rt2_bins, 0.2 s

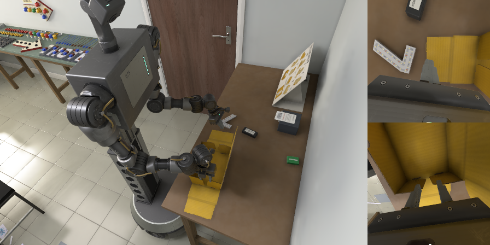R 415 -115 866, 2 -1 -100, 100 -2 2, 40. L 421 272 839, 33 -2 -94, -23 -97 -6, 0. Base. Camera 618 -680 1944, -29 62 -73, 95 30 -13

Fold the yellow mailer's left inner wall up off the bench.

0 128 128 128 128 128 128 157 130 138 113 120 135 154 255 128 128 128
